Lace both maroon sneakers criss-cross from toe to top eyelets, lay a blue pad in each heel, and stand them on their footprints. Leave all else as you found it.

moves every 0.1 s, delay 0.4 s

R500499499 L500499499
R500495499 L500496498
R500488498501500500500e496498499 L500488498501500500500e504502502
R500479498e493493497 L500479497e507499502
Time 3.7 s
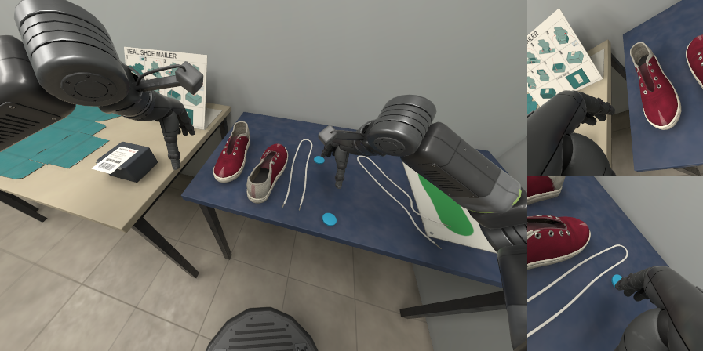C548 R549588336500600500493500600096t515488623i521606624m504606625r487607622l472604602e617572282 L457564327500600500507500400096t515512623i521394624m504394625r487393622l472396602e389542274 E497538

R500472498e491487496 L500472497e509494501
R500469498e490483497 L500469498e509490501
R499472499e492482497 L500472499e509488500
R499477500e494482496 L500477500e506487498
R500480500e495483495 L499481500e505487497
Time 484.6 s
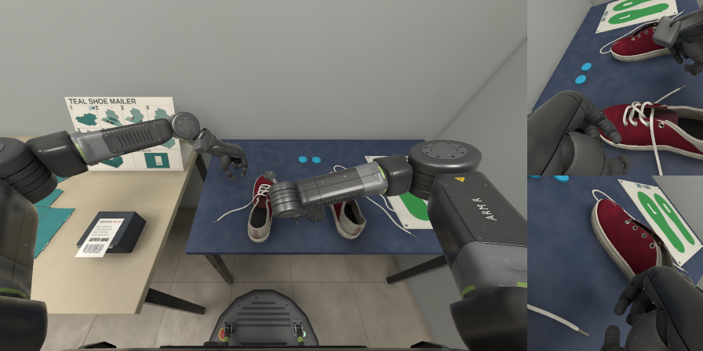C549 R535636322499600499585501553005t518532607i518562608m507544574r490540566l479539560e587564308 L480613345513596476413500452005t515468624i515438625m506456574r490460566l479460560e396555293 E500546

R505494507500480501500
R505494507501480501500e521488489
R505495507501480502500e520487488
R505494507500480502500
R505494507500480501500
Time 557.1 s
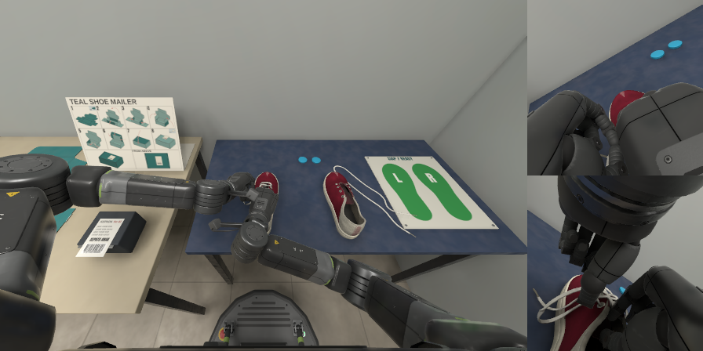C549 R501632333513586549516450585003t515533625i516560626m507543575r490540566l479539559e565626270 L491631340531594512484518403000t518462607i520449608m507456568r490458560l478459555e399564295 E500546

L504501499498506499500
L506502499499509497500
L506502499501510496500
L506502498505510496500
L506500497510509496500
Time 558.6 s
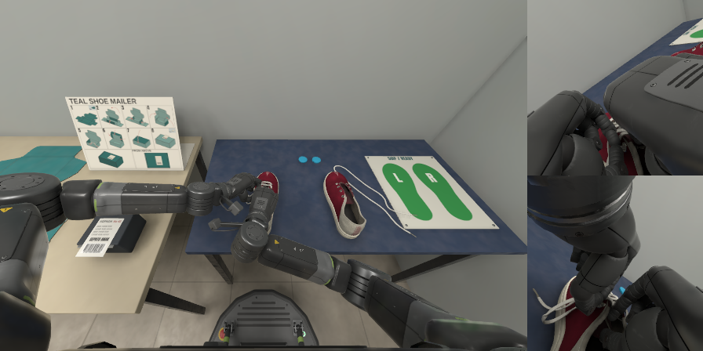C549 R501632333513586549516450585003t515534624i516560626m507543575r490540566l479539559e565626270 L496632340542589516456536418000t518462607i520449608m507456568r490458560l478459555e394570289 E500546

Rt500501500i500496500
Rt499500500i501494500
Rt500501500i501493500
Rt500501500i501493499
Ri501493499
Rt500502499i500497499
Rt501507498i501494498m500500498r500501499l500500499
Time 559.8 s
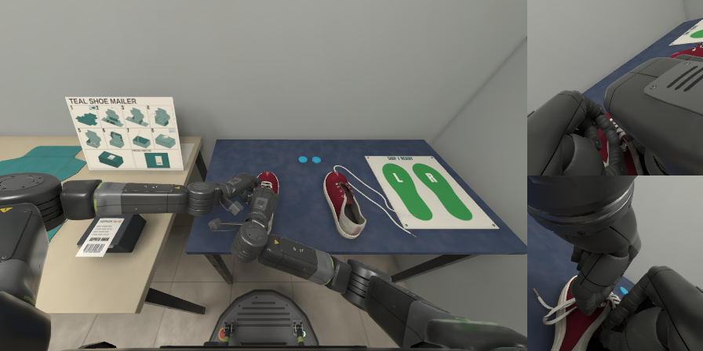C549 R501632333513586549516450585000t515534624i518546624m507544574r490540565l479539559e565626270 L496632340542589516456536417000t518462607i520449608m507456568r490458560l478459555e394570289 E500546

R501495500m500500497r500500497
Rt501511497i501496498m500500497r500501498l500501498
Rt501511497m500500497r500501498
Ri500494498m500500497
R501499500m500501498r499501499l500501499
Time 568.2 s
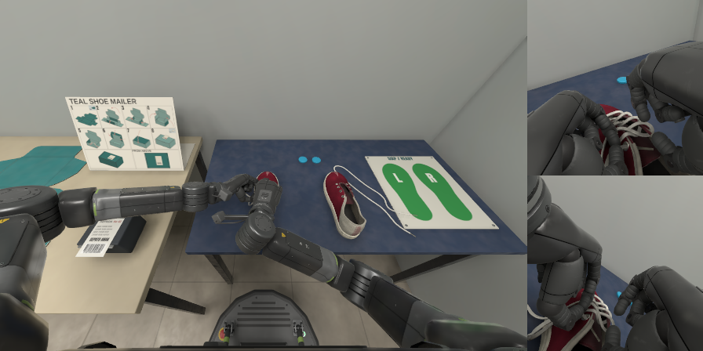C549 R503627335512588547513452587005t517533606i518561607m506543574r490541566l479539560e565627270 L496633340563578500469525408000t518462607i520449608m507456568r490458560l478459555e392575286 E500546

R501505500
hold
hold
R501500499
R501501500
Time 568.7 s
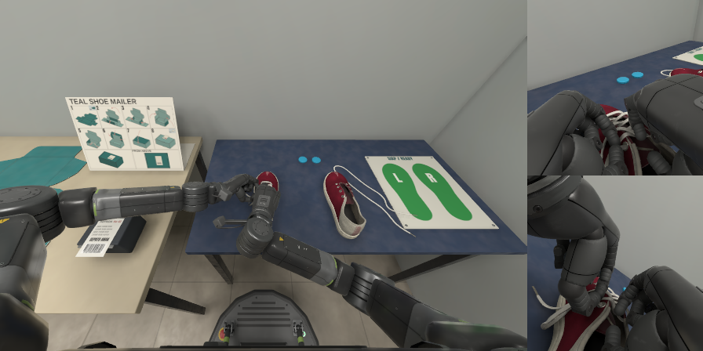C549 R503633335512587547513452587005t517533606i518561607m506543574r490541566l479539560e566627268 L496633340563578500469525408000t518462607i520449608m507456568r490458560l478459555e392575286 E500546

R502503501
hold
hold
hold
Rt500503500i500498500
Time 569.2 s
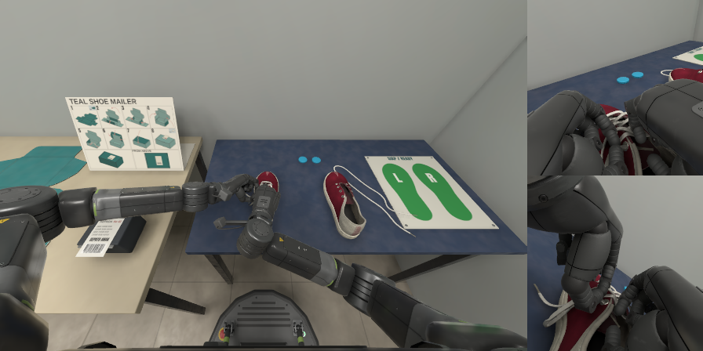C549 R503635335512588547513452587005t517533606i518561607m506543574r490541566l479539560e566627268 L496633340563578500469525408000t518462607i520449608m507456568r490458560l478459555e392575286 E500546

Rt500505500i500496500
Ri500496500
Ri500495500
Ri501495500
Rt500501500i501495500
Rt500502500i501495500
Rt500503500i500495499
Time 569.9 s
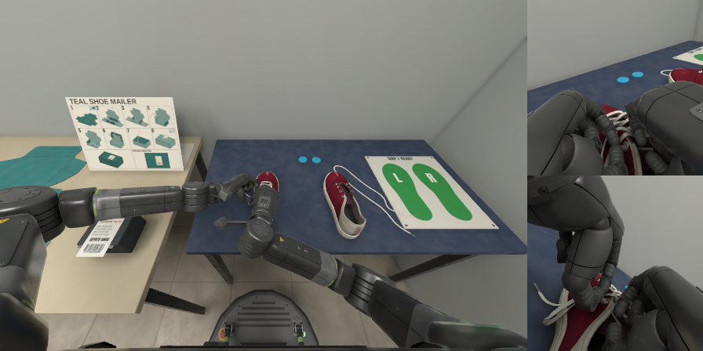C549 R503635336512588547513452587000t517537606i518558608m506543574r490541566l479539560e567627268 L496633340563578500469525408000t518462607i520449608m507456568r490458560l478459555e392575286 E500546

Rt500504500i500495499
Rt500505499i500499499
Rt500505499
Rt501502498i501497498
Rt501503497i501494497m500500497r500500498l500500498
Rt501504497i501493497r500500497l501500497
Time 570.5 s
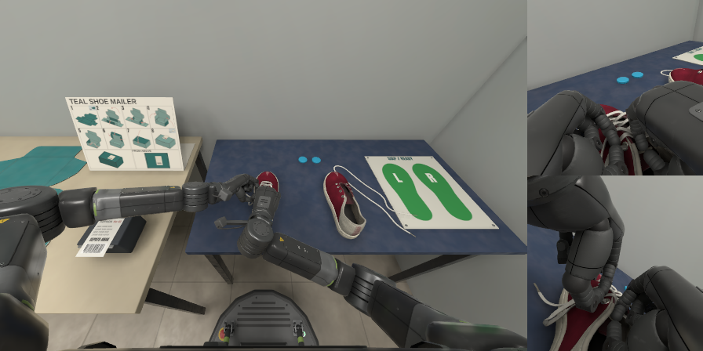C549 R503635336512588547513452587000t517539607i519553609m506543574r490541566l479539560e567627268 L496633340563578500469525408000t518462607i520449608m507456568r490458560l478459555e392575286 E500546

Rm500500497
Rm500500497r500500497l501501497
Rm500500497r500500497
Rm500500497l500500498
Rm500500497r500500497l500500498
Rm500500497l500500498
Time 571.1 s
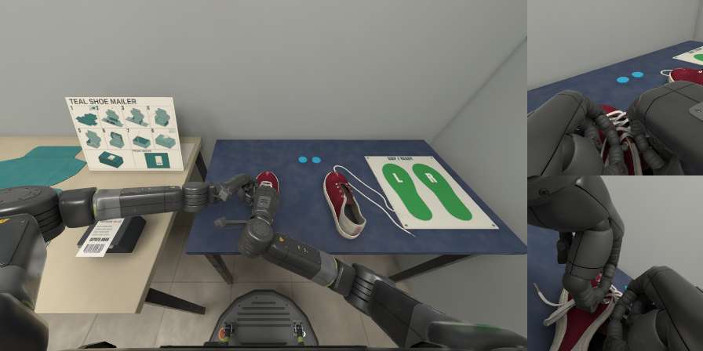C549 R503635336512588547513452587000t518539607i519552608m506543571r490540563l479539557e567627268 L496633340563578500469525408000t518462607i520449608m507456568r490458560l478459555e392575286 E500546

R500498500m500500497r499501498l500501498
R500495500500500499500m500501498r499501498
R500494500l500501499
Rm500501499r500501499
hold
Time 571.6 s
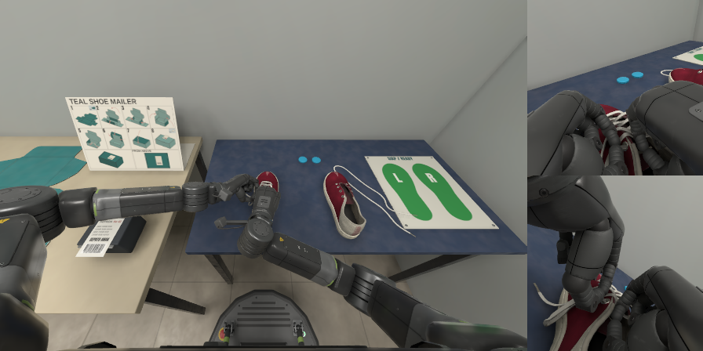C549 R503635336512588547513452587000t518539607i519552608m506544566r491540559l479540553e567627268 L496633340562578500469525408000t518462607i520449608m507456568r490458560l478459555e392575286 E500546

hold
Lt500498499i500502499m500500501r500500501
Lt499501499i499497499m500500503r500500502l500500502
Lt499505500i498491500m500500505
Lt500506500i499490500m500500502r500500502l501502503
Lm499500502r500500502l501502503
Lm499500502r500500502l501501503
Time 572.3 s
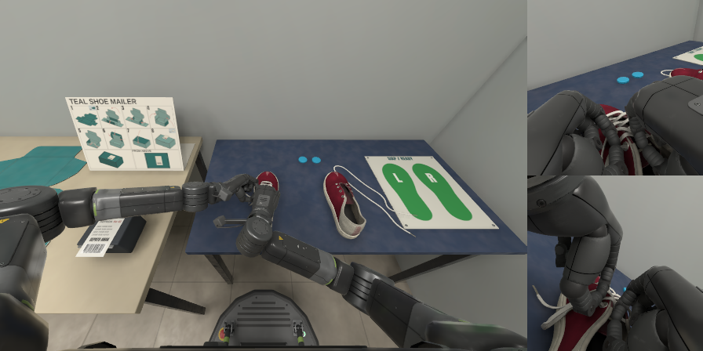C549 R503634336513587547513452587000t518539607i519552608m507545564r490542558l478541552e566627268 L496633340562578500469525408000t518462607i520449608m507456568r490459561l478459555e392575286 E500546

Lt500501500r500500502
hold
L497495500r500501501
L491489500r500501501
L486484502501503502500
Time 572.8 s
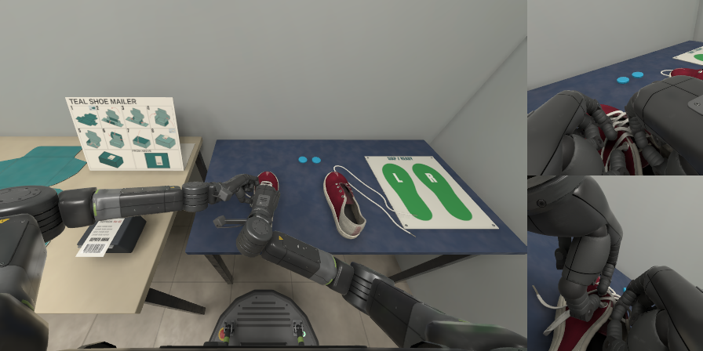C549 R503634336513587547513452587000t518539607i519552608m507545564r490542558l478541552e566627268 L496633340563578500469525408005t518467606i518439608m506456573r490459564l479461559e392575286 E500546

L486482503502507506500
L487482505503511509500
L488483506504513511500
L489484506504514513500
L489485505503513513500
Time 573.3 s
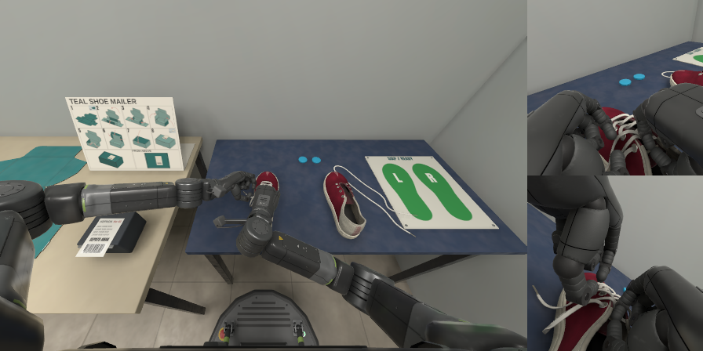C549 R503634336513587547513452587000t518539607i519552608m507545564r490542558l478541552e566627268 L492629340561579499466525409005t518468606i518439608m506456574r490460566l479461560e390571285 E500546

L489485506503513513500
L489485505504514513500
L490484506504514513500e526457504
L490485505504514512500e519470501
L490486504503514512500e512480499
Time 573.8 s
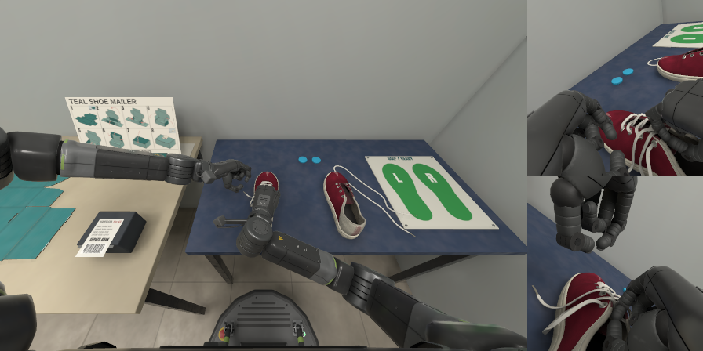C549 R503634336513587547513452587000t518539607i519552608m507545564r490542558l478541552e566627268 L485621343544590492443521420005t518468606i518439608m506456574r490460566l479461560e395543291 E500546

L490486504503513513500e509483498
L490487504503512513500e509485498
L491487504504511511500
R501499499 L493491502503509508500
L496492502502507506500
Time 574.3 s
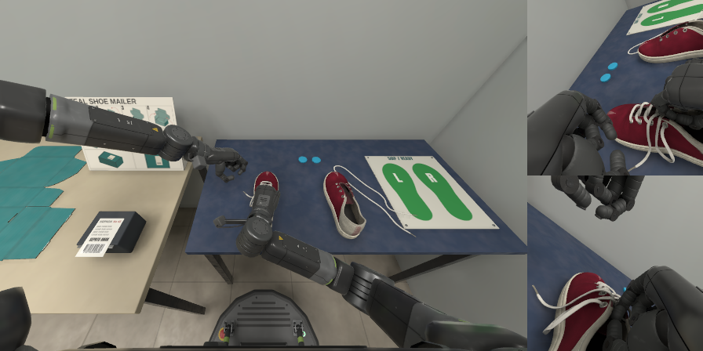C549 R503634336513587547513452587000t518539607i519552608m507545564r490542558l478541552e566627268 L478615346522597490422511438005t518468606i518439608m506456574r490460566l479461560e405524293 E500546

hold
L500497499
hold
hold
hold
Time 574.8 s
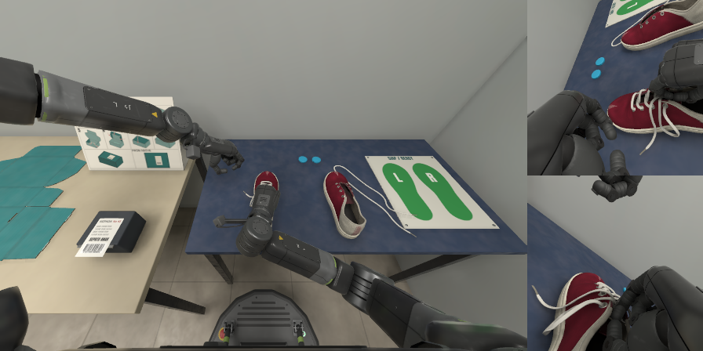C549 R503633336513587547513452587000t518539607i519552608m507545564r490542558l478541552e566627268 L473610347505600493413501451005t518468606i518439608m506456574r490460566l479461560e409518292 E500546

R502493499
R504488500499501501500
R506483502494501501500
R508481504488500500500
R511483505484498496500
R515487506483497493500e497487521
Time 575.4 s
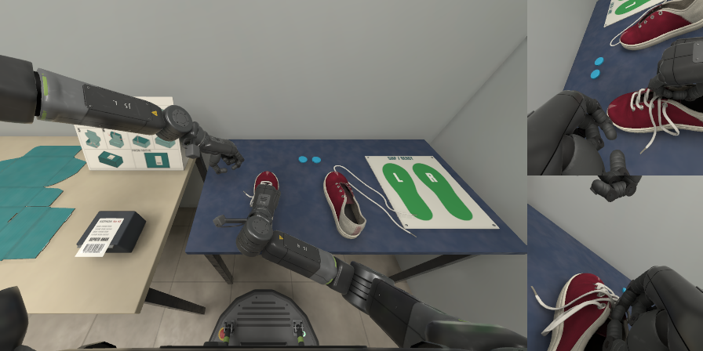C549 R503632336513587547513452587000t518539607i519552608m507545564r490542558l478541552e566627268 L473610347505600492413500451005t518468606i518439608m506456574r490460566l479461560e410517292 E500546

R517489506482496491500
R518490507482496490500
R517491506483496490500 L501499499
R515491506484497491500 L501499499
R511492505488497493500e486495507
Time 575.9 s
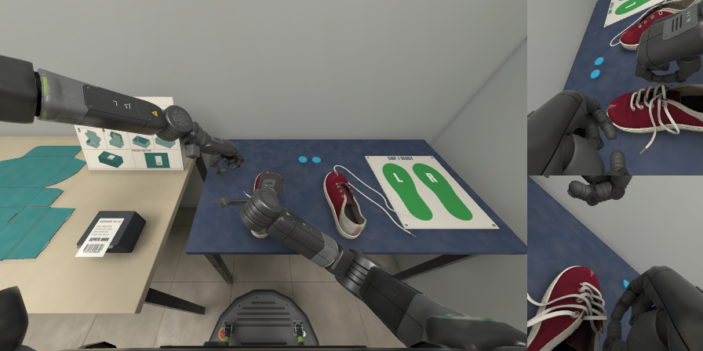C549 R508625338518595526509472596000t518539607i519552608m507545564r490542558l478541552e563624275 L473610347505600492413501451005t518468606i518439608m506456574r490460566l479461560e410517292 E500546

R508494503491498495500e479503495
R505498500e483506492
hold
R502500499
hold
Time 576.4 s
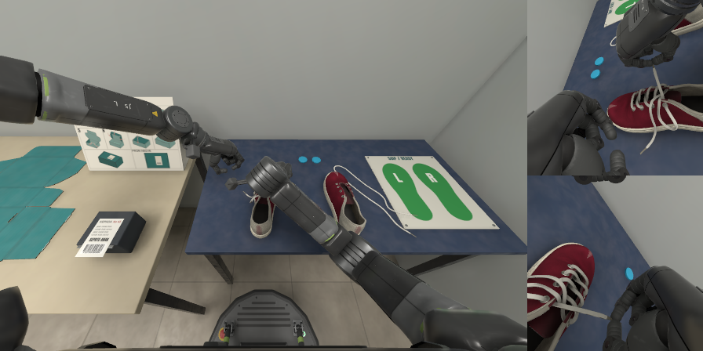C549 R515622340531595503500497600000t518539607i519552608m507545564r490542558l478541552e560617283 L473610347505600492413500451005t518468606i518439608m506456574r490460566l479461560e410517292 E500546

R501499499500500500500
R503496502500497500500
R508492508500493500500
R514487515500489500500
R519484520500485500500
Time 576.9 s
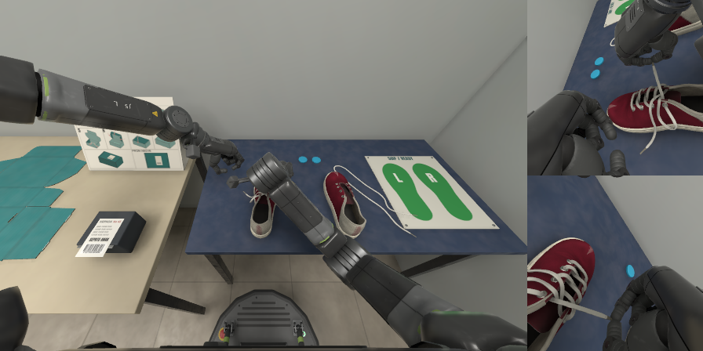C549 R516621340533594501500499600000t518539607i519552608m507545564r490542558l478541552e556619281 L473610347505600492413500451005t518468606i518439608m506456574r490460566l479461560e410517292 E500546

R520482522500483501500e527487513
R520482522500483501500e535481516
R518483519500486500500e537478517
R516487514500491500500e529482513
R512490509500495500500e516489507
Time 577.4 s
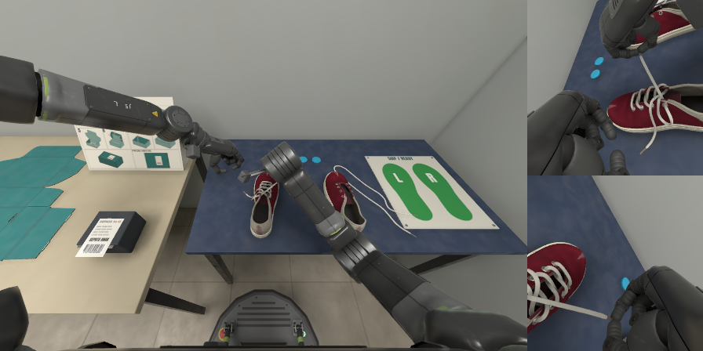C549 R522617347533594506483500599000t518539607i519552608m507545564r490542558l478541552e561617284 L473610347505600492413501451005t518468606i518439608m506456574r490460566l479461560e410517292 E500546

R510491506
R509492504
R508493503
R507494503
hold
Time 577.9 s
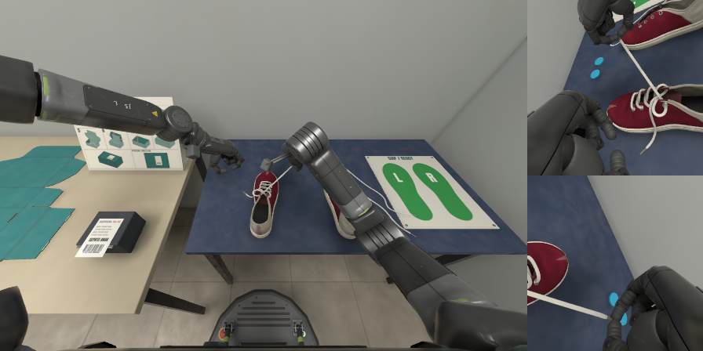C549 R529610355531594511466500594000t518539607i519552608m507545564r490542558l478541552e575609291 L473610347505600492413500451005t518468606i518439608m506456574r490460566l479461560e409517292 E500546

hold
hold
hold
hold
hold
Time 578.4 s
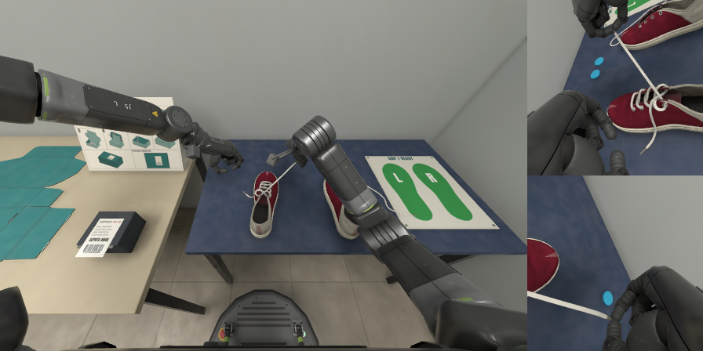C549 R532608357531594511466500594000t518539607i519552608m507545564r490542558l478541552e576607292 L473610347505600492413500451005t518468606i518439608m506456574r490460566l479461560e410517292 E500546

R500499498
hold
hold
R500499499
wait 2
R502497501
R504495503
R506494504
R507494504500500501500
R506494503
R506494503
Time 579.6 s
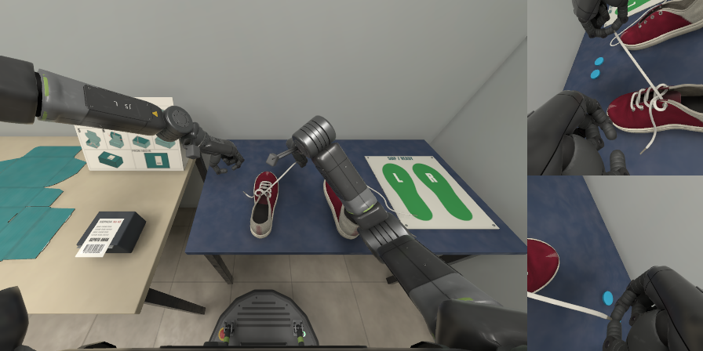C549 R532608357531594511466500594000t518539607i519552608m507545564r490542558l478541552e576607292 L473610347505600492413500451005t518468606i518439608m506456574r490460566l479461560e410517292 E500546

hold
hold
hold
hold
hold
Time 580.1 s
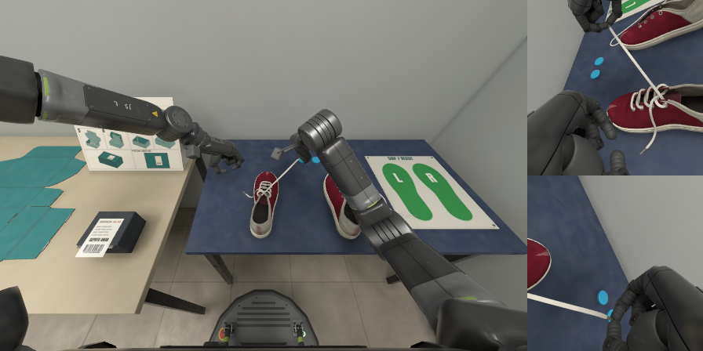C549 R535605360530595511466500594000t518539607i519552608m507545564r490542558l478541552e577605293 L473610347505600492413500451005t518468606i518439608m506456574r490460566l479461560e410517292 E500546

hold
R501503500500498501500
R501508501498496504500
R500517503496494508500
R498525505494492511500
R496532506493491513500
R496532507493491514500
R496532507493491515500
R496533506493490515500
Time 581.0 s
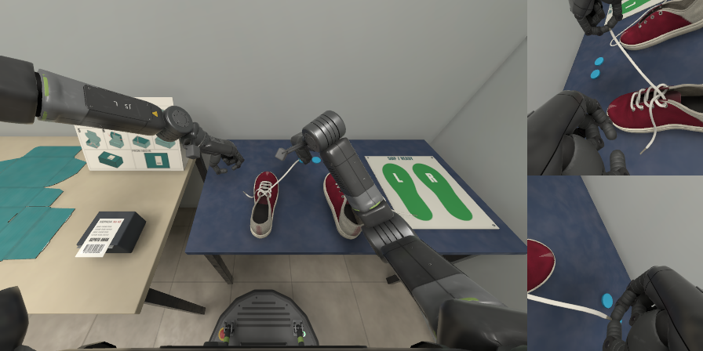C549 R534609360525596510461501592000t518539607i519552608m507545564r490542558l478541552e579607291 L473610347505600492413500451005t518468606i518439608m506456574r490460566l479461560e410517292 E500546

R495535505493490514500
R495536504493490513500
R495536501494490511500
R495535498495491509500
R495533495496492506500
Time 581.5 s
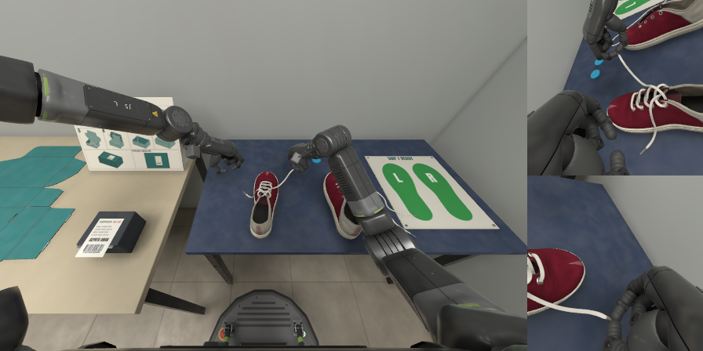C549 R531625364501600499447502585000t518539607i519552608m507545564r490542558l478541552e580612285 L473610347505600492413500451005t518468606i518439608m506456574r490460566l479461560e409517292 E500546

R496531494497493504500
R497526495498495503500
R498521497499497502500
R499512498t500502498i500499498m500500502r500500501l500500501
Rt500497499i500505499m500499505r500499504
